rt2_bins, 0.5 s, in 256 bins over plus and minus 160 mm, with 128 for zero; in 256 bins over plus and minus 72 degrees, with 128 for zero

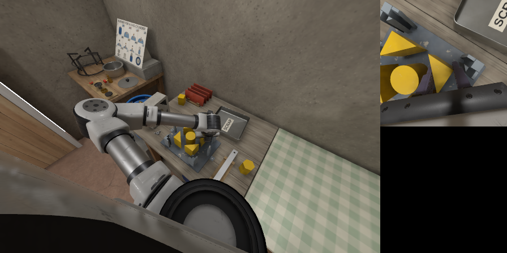R 639 76 847, 34 15 -93, 40 -92 0, 37. Base. Camera 241 24 1432, 59 20 -79, 32 -95 0

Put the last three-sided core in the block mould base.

0 128 128 128 128 128 128 134 128 128 128
